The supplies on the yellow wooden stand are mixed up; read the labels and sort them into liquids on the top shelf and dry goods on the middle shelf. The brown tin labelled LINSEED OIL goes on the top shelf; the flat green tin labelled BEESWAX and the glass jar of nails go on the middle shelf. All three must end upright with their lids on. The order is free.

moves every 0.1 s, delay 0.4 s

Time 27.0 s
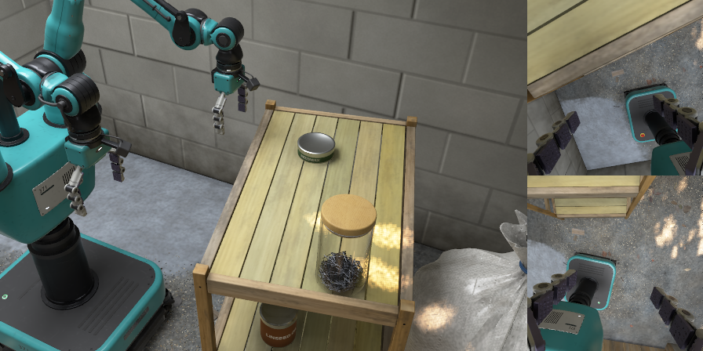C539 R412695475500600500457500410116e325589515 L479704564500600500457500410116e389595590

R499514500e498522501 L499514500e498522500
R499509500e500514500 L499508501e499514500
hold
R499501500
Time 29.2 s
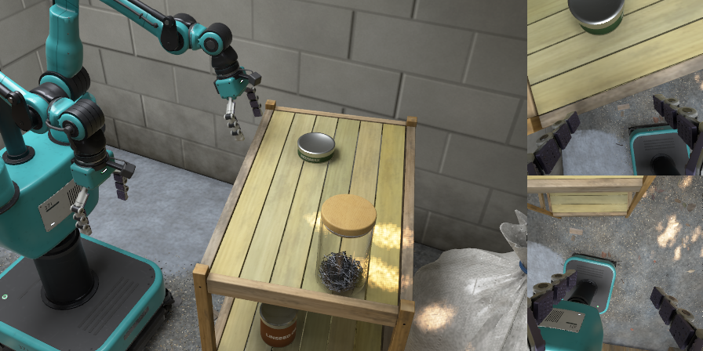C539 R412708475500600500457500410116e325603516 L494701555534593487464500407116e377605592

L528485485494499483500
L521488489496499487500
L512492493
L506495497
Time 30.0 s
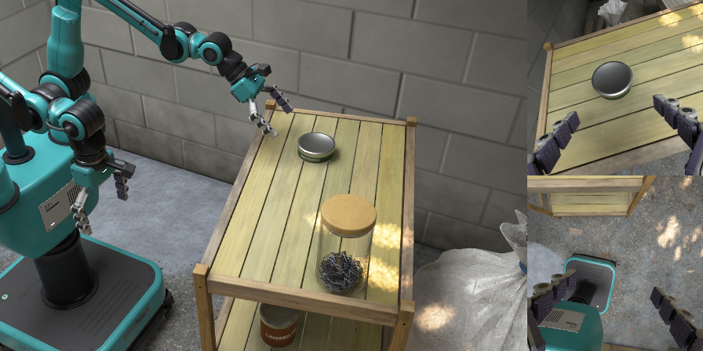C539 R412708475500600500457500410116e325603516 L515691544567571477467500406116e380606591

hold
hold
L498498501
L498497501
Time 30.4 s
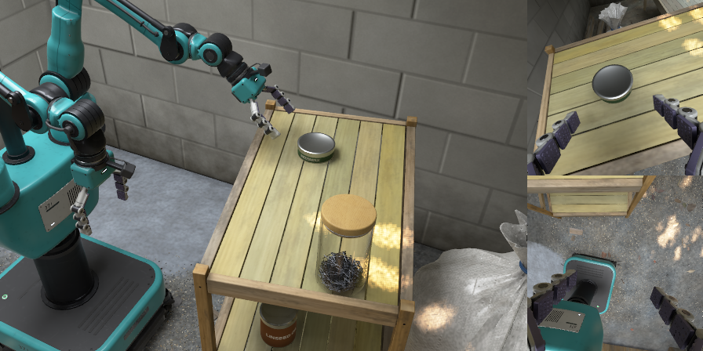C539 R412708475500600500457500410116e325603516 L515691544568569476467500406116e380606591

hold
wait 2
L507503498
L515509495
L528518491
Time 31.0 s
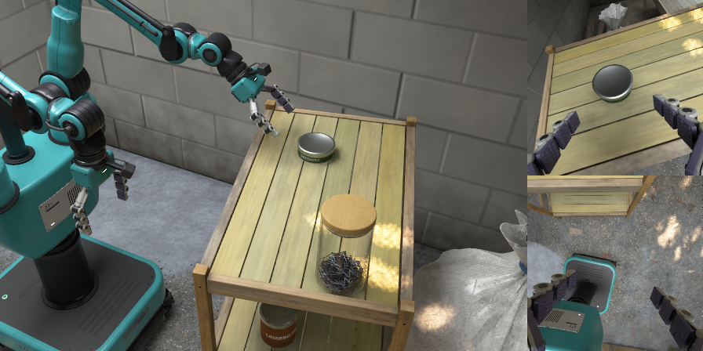C539 R412708475500600500457500410116e325603516 L515691544568569476467500406116e380606591

L538524487
L542526486
L540525486
L533521489
L526516491
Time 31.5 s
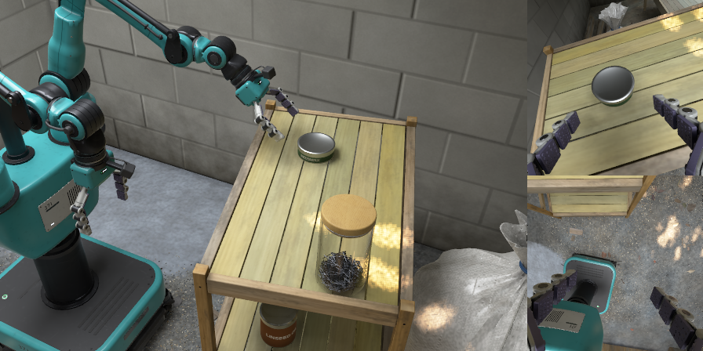C539 R412708475500600500457500410116e325603516 L519694543568569476467500406116e385608589

L520512493
L515508495
L509505496
hold
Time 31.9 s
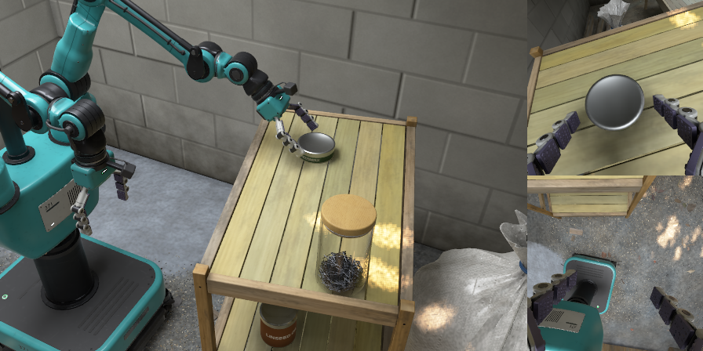C539 R412708475500600500457500410116e325603516 L532702539568570476467500406116e399615584

hold
L500498500500500500468
hold
hold
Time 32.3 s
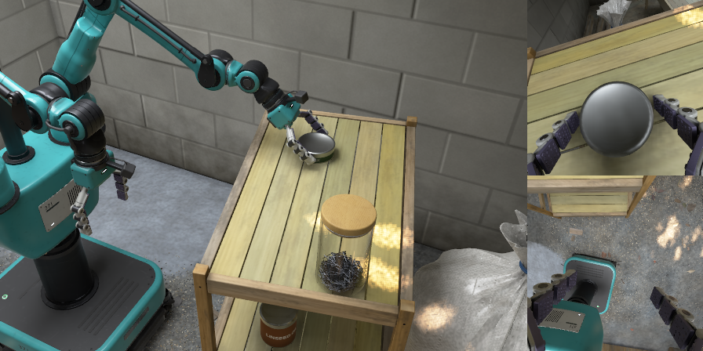C539 R412708475500600500457500410116e324603516 L538706537568569476467500406116e404618583

hold
L500500500
hold
hold
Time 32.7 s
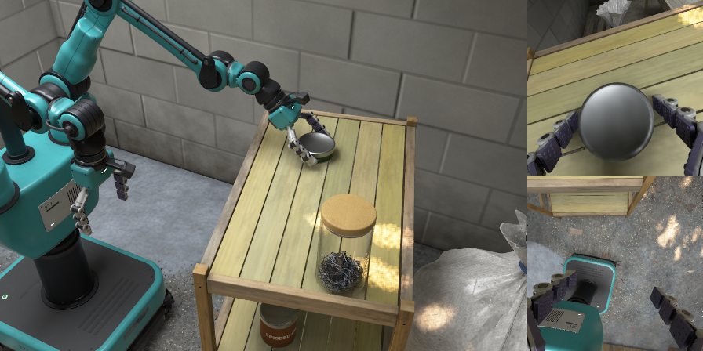C539 R412708475500600500457500410116e324603516 L539706536568569476467500406108e405619582

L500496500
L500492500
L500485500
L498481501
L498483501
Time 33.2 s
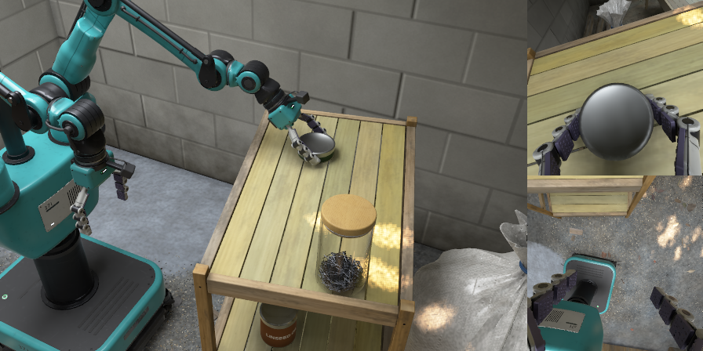C539 R412708475500600500457500410116e325603516 L538706536568569476467500406095e405619582

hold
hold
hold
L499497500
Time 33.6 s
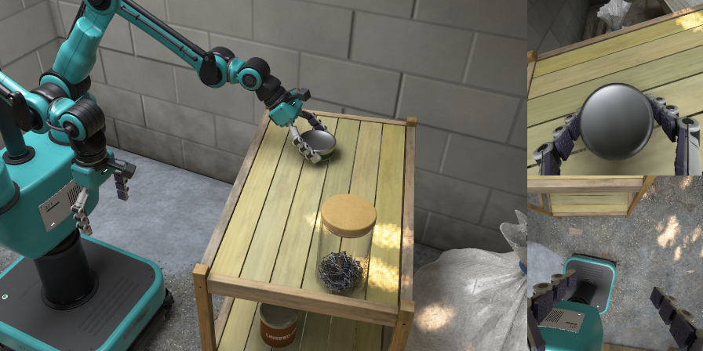C539 R412708475500600500457500410116e325603516 L539703536568570476467500406095e404618583

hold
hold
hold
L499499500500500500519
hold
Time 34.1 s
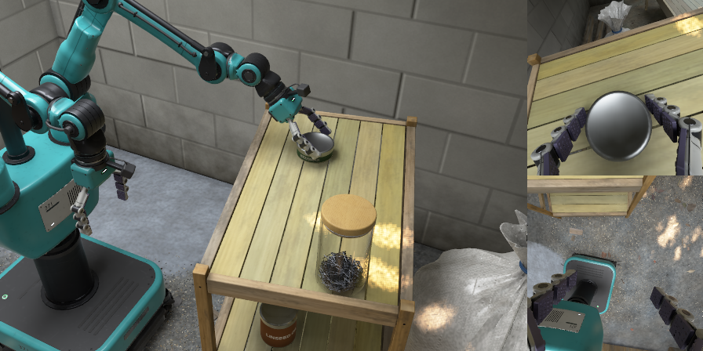C539 R412708475500600500457500410116e325603516 L539701536568570476467500406097e403617583

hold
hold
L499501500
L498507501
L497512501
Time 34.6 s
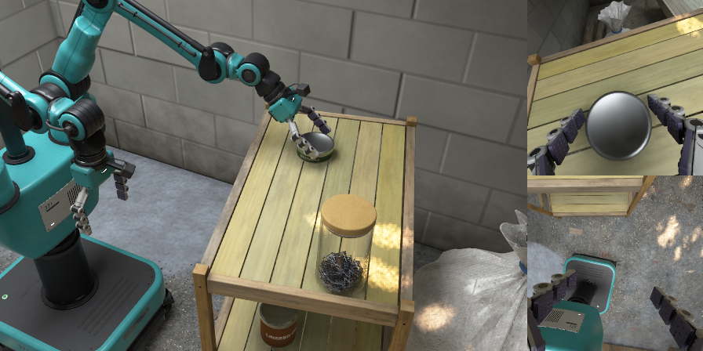C539 R412708475500600500457500410116e324603516 L538701536568570476467500406112e403617583

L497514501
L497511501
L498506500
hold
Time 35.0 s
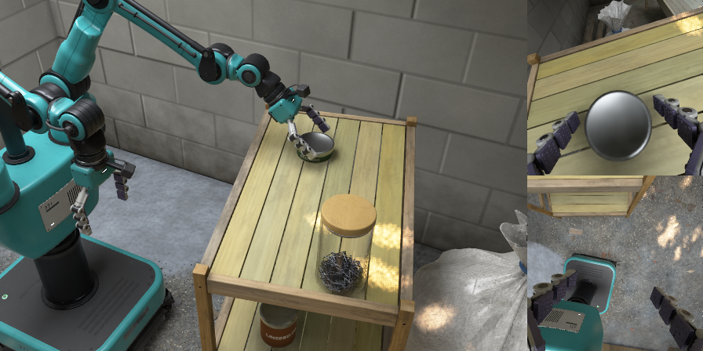C539 R412708475500600500457500410116e324603516 L538702536568570476467500406116e403617583

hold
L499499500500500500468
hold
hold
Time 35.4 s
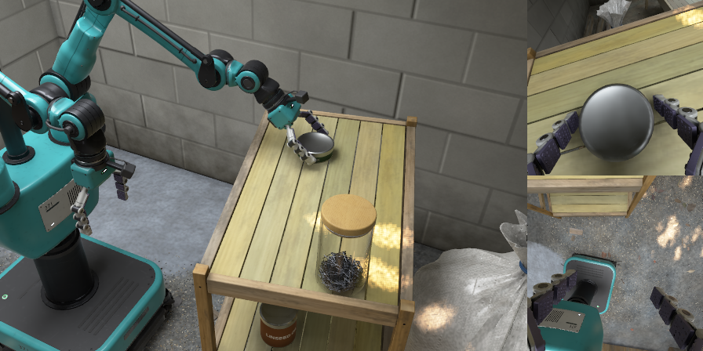C539 R412708475500600500457500410116e324603516 L538706537568569476467500406116e404618583

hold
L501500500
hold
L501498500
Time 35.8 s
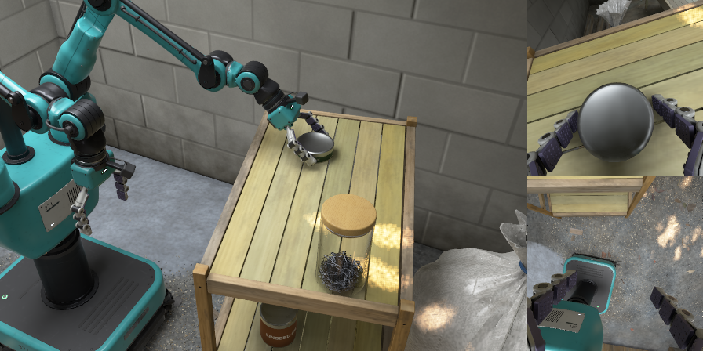C539 R412708475500600500457500410116e324603516 L538706536568570476467500406106e404618582

L500494500
L500489500
L499482501
L498481501
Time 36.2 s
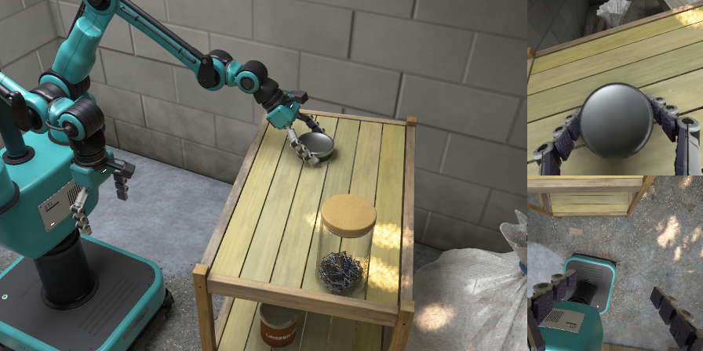C539 R412708475500600500457500410116e325603516 L537706537568569476467500406095e404618583

hold
L499492500
hold
hold
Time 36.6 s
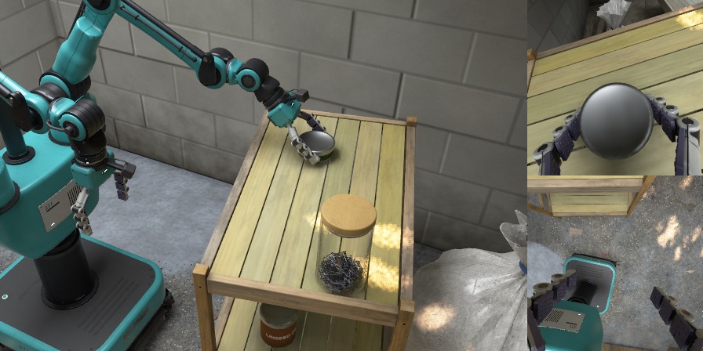C539 R413708475500600500457500410116e325603516 L538704536568570476467500406095e403618583

hold
hold
L490497501
L478496501
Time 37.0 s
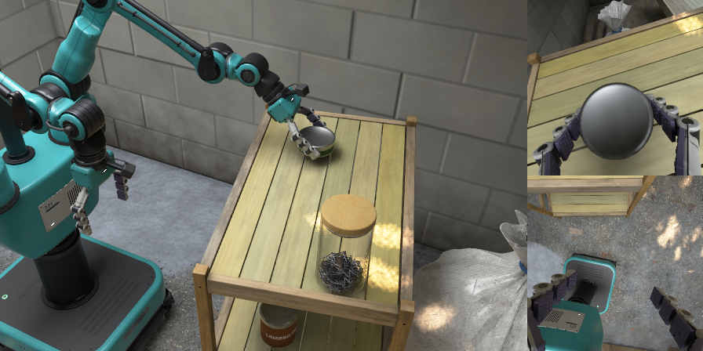C539 R412708475500600500457500410116e324603516 L538701537568570476467500406095e402617583

L461495501
L447494501
L437493501
L431493500500499500500
L428494501
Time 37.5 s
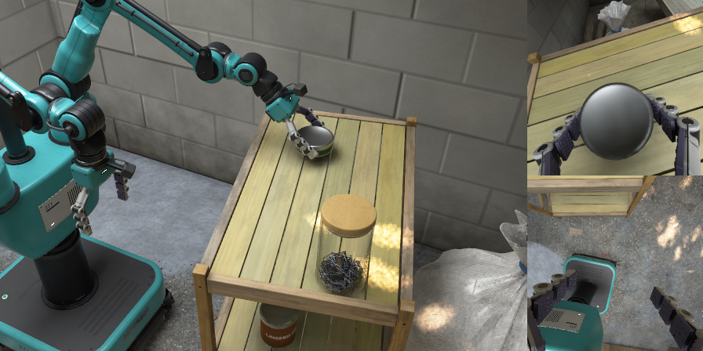C539 R413708475500600500457500410116e324603516 L536700537568569476467500406095e400616584

L426495500
L425497501
L425500500
L429506498
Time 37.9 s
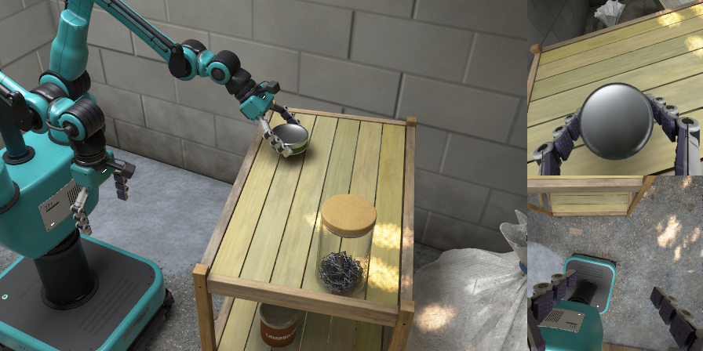C539 R412708475500600500457500410116e325603516 L518699537568569476468500405095e387609587

L434512497
L445522495
L457532493
L471545489
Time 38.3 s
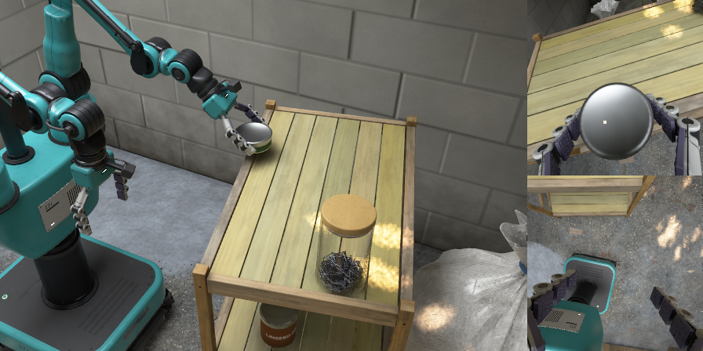C539 R412708475500600500457500410116e325603516 L495698537569569477468500405095e370604592

L483556485
L495562482
L504565480
L514564478
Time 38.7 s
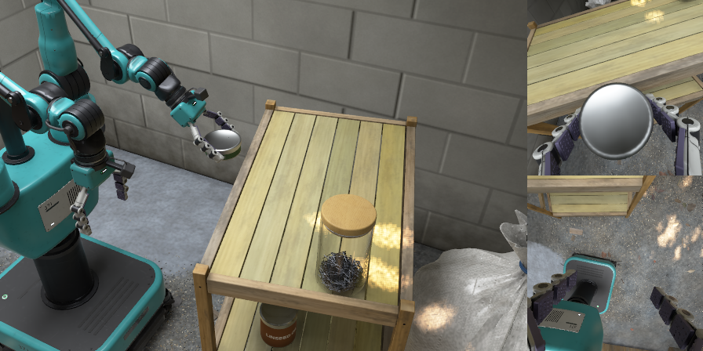C539 R412708475500600500457500410116e325603515 L476704535569569477468500405095e362603596

L522562477
L530559476
L535556475
L539553475
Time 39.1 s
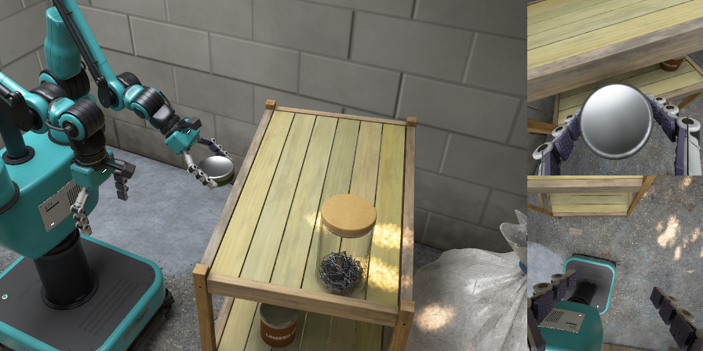C539 R412708475500600500457500410116e325603516 L473723530569568477468500405095e378607583

L542551475
L545549476500501501500
L547547477500502500500
L546541479500502500500
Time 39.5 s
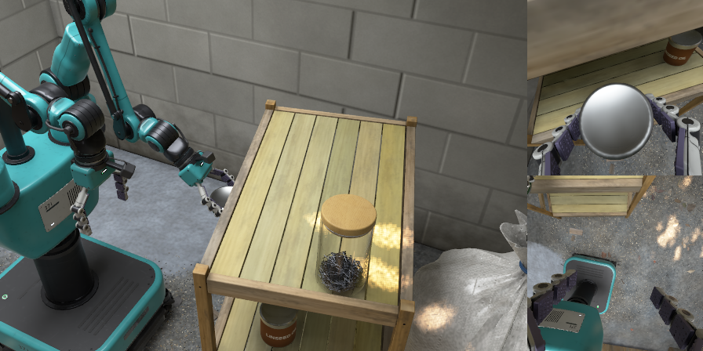C539 R412708475500600500457500410116e325603516 L482743522569569477468500405095e399621566

L543535481500502500500
L537528484500502500500
L530522488
L521517492
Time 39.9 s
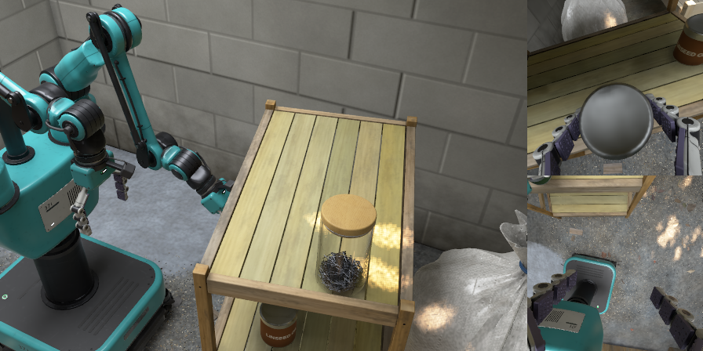C539 R412708475500600500457500410116e324603516 L496760514568569476467500405095e413637558

L514514494
L508511497
L504509498
L502505500
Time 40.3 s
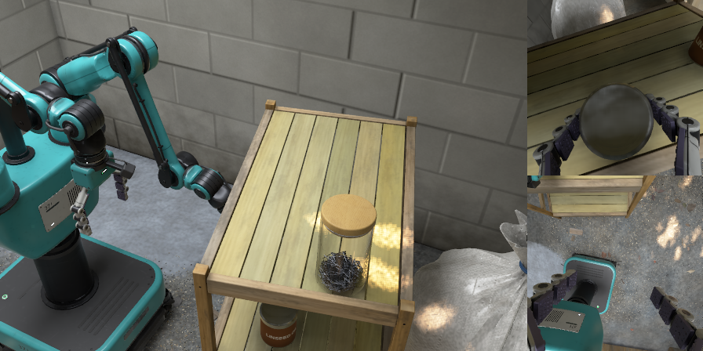C539 R412708475500600500457500410116e324603516 L509771508568569475466500406095e421649555

L500502500
hold
hold
L500499500
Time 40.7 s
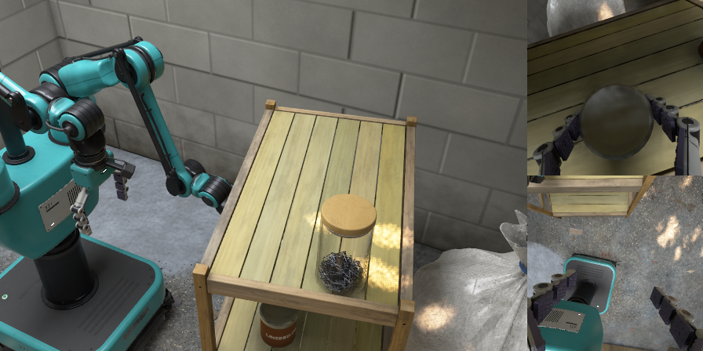C539 R412708475500600500457500410116e324603516 L513776507568569475465500406095e424655554

hold
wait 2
L499498500
hold
hold
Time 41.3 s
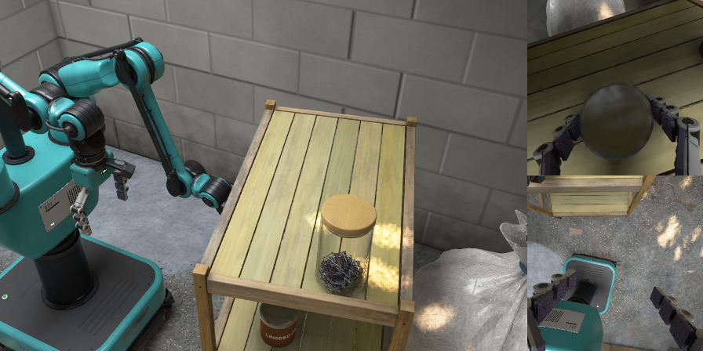C539 R412708475500600500457500410116e325603516 L513776507568569475465500406095e424655554

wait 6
L500498501500500500521
hold
hold
hold
L496497501
L490493504
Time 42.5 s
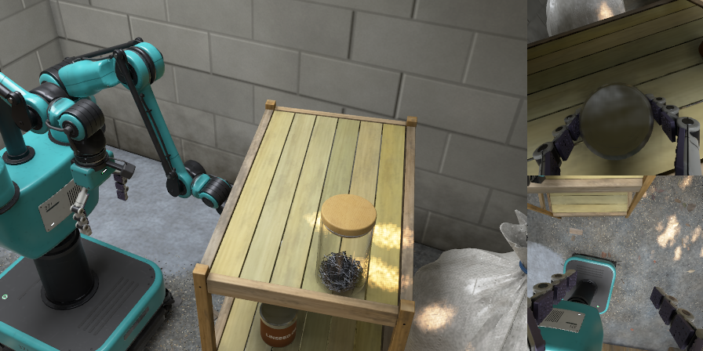C539 R412708475500600500457500410116e324603516 L513776507568569475465500406096e424655554

L481486507
L472477511
L468472511500501500500
L469473508500501499500
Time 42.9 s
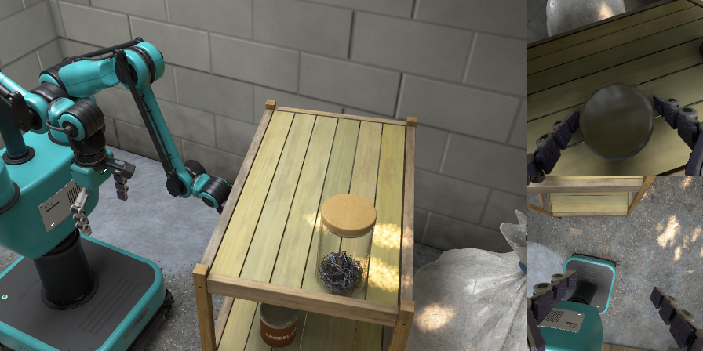C539 R412708475500600500457500410116e324603516 L513776507568569475465500406116e424655554

L475477498499503498500
L482482483498506495500
L487485466496510492500
L489486448495514489500
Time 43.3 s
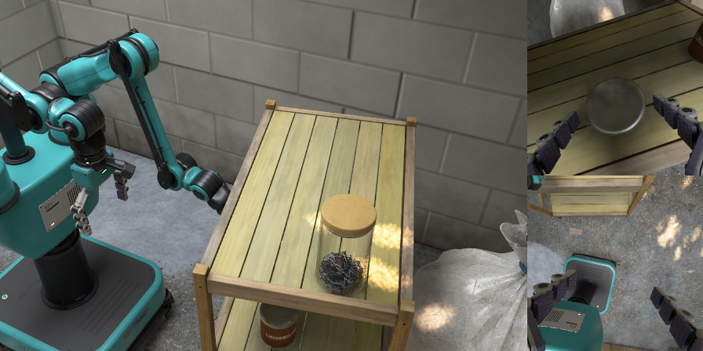C539 R412708475500600500457500410116e324603516 L506770509568569475465500406116e420648555

L490486435493516487500
L490485428492518487500
L490485426491519487500
L491486428490519487500
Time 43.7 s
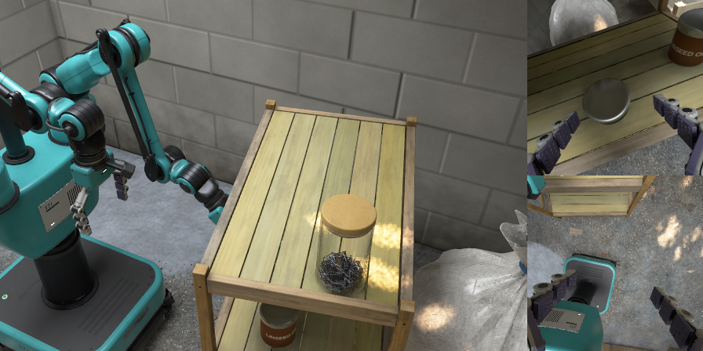C539 R412708475500600500457500410116e325603516 L499764506569566470460500408116e416643554

L492487435490517488500
L494489448492513490500
L495492464494509493500
L497494480496506496500
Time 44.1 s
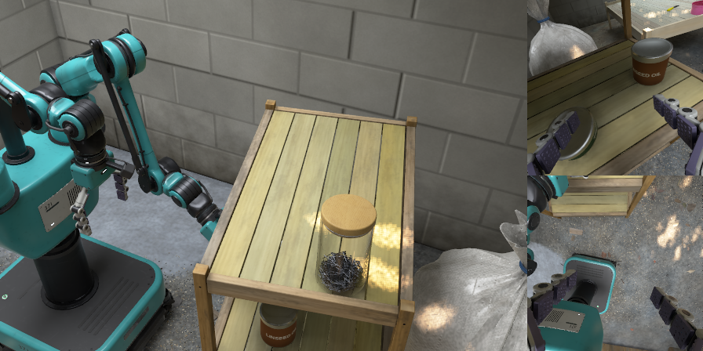C539 R412708475500600500457500410116e325603516 L496760484570554453444500417116e414647548

L498497491
hold
hold
hold
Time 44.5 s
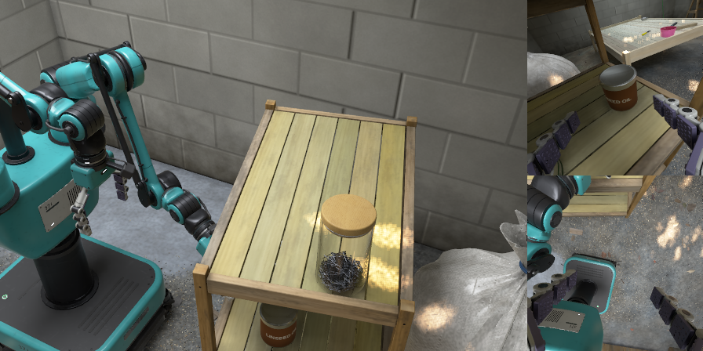C539 R412708475500600500457500410116e324603516 L494757466567541438432501427116e414653543

hold
L506501495
L513505489
L523510479
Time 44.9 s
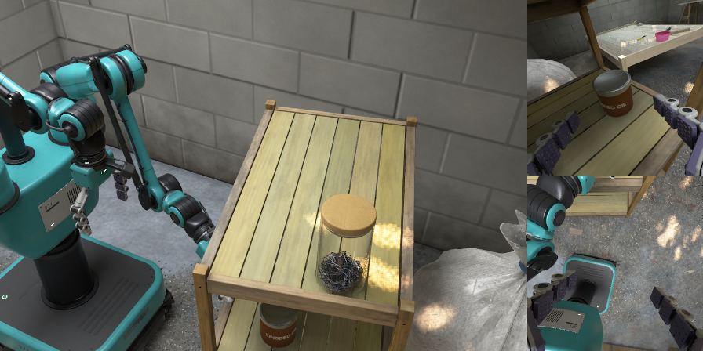C539 R412708475500600500457500410116e324603516 L494757464566539435430500429116e414654542

L531514473
L534515470
L532515470
L527512474
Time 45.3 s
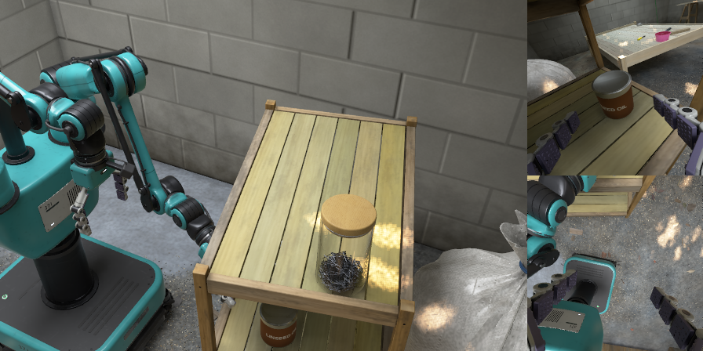C539 R412708475500600500457500410116e324603516 L496758461565539435430500429116e415656542

L522510479
L516507484
L512505489
L507502493
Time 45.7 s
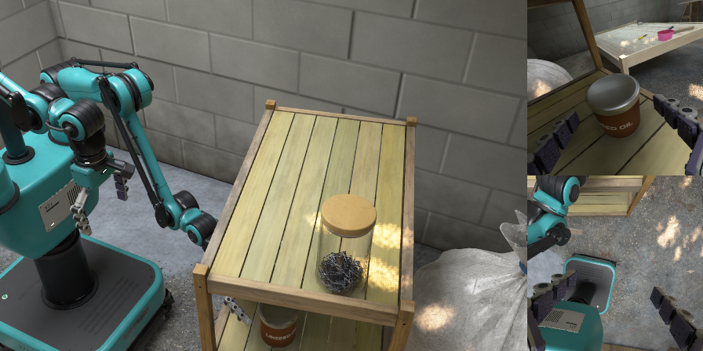C539 R412708475500600500457500410116e324603516 L507763452565539435430500429116e418665540

hold
hold
L500498500500500500460
L500498501500500500460
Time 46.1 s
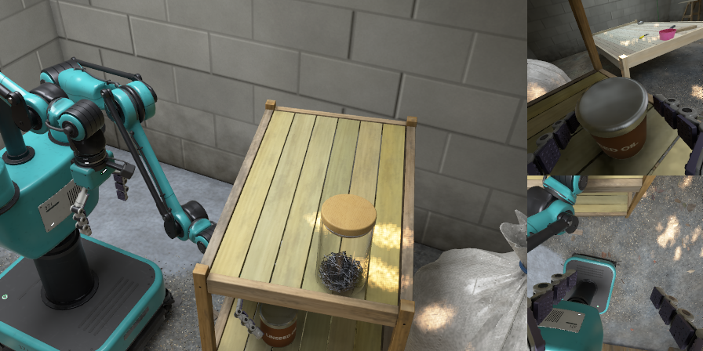C539 R412708475500600500457500410116e324603516 L512766447565539435430500429116e419673538

L500498501500500500460
L500498501500500500461
hold
hold
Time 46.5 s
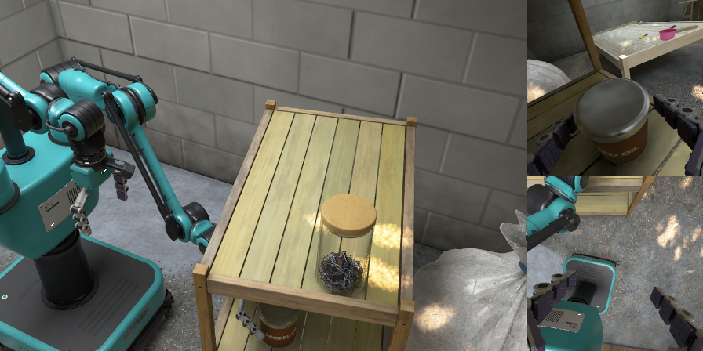C539 R412708475500600500457500410116e324603516 L513766446565539435430500429116e419674538

hold
L500495501
L499491501
L495486505
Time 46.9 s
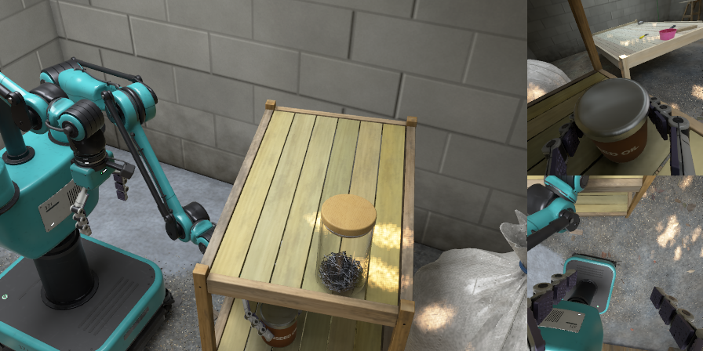C539 R412708475500600500457500410116e324603516 L513766446565539435430500429084e419674538

L490483509
L490486509
L494490506
hold
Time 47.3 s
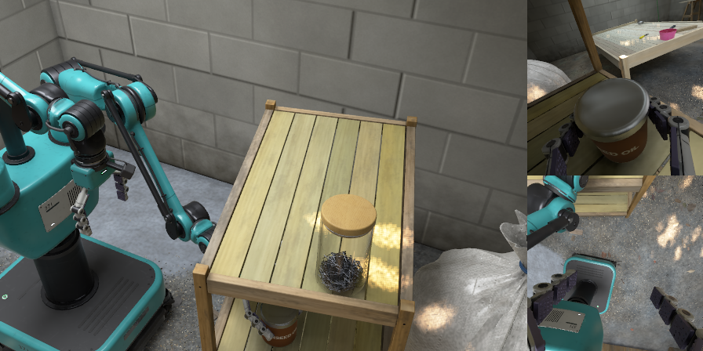C539 R412708475500600500457500410116e324603516 L513765446565539435430500429084e419673538

hold
hold
hold
hold
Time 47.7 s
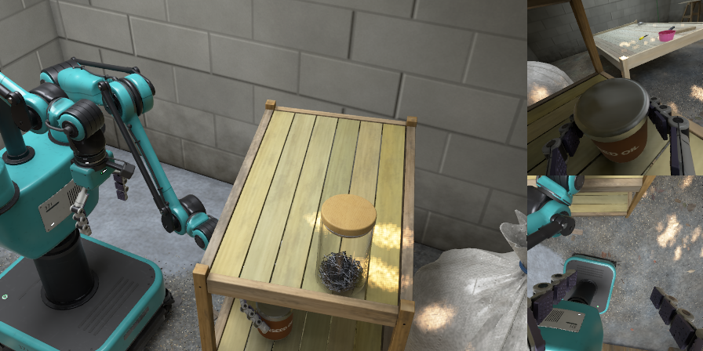C539 R412708475500600500457500410116e324603516 L510762448565539435430500429084e418668539

hold
L500497502
hold
hold
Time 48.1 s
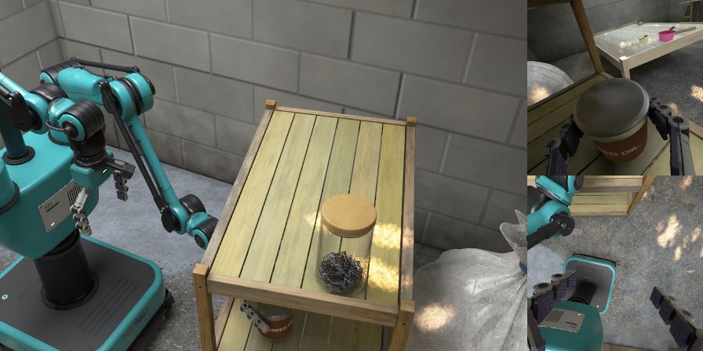C539 R412708475500600500457500410116e324603516 L510762448565539435430500429084e418668539

hold
hold
L490494503500501500500
L480491506500504500500
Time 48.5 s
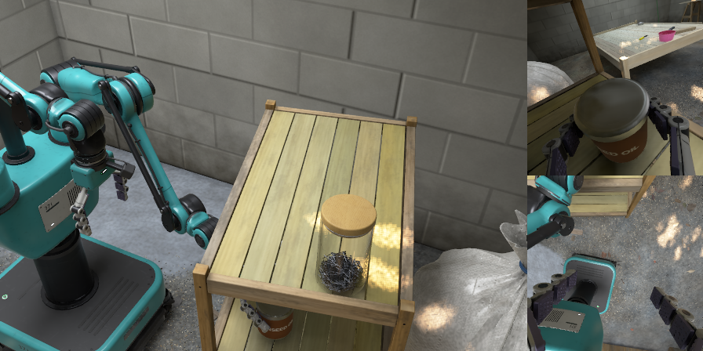C539 R412708475500600500457500410116e324603516 L511762448565539435430500429084e418668539

L465486510500507500500
L453481514499510500500
L443476517499512500500
L438472519500513500500
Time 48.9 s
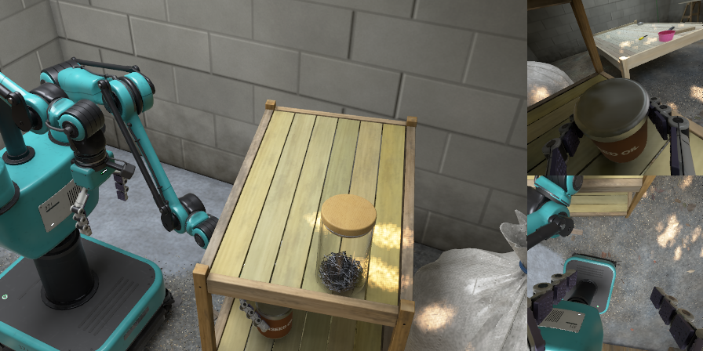C539 R412708475500600500457500410116e324603516 L509761449565539435429500429084e418667539

L436469520500514500500
L436466520500515500500
L437463521500515500500
L438460522500515500500
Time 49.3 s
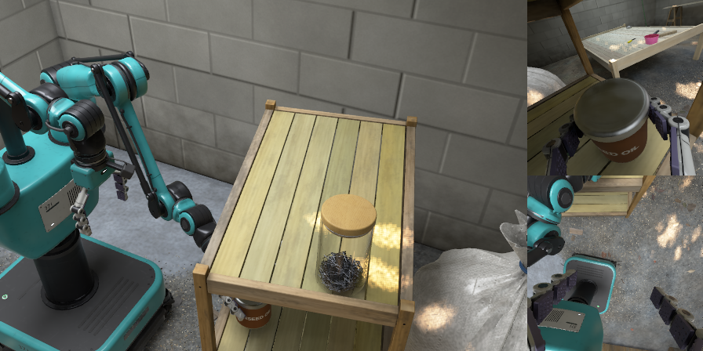C539 R412708475500600500457500410116e324603516 L495756453558539429422500437084e415658541

L443458525499513500500
L448455529499511500500
L460452534499508500500
L471448537
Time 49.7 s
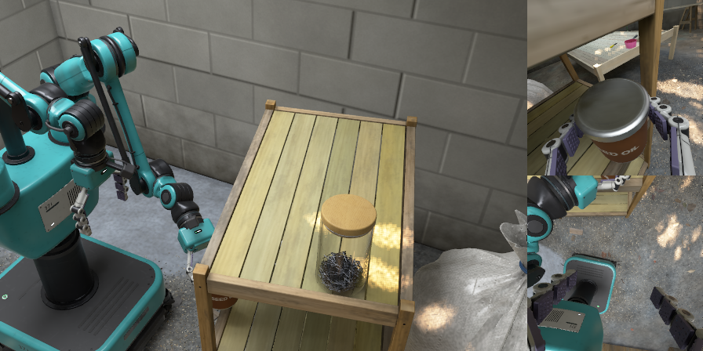C539 R412708475500600500457500410116e324603516 L475746459547539421414501449084e410644545

L484443537499500500500
L495438535499496500500
L503433529499493500500
L508431523499490500500
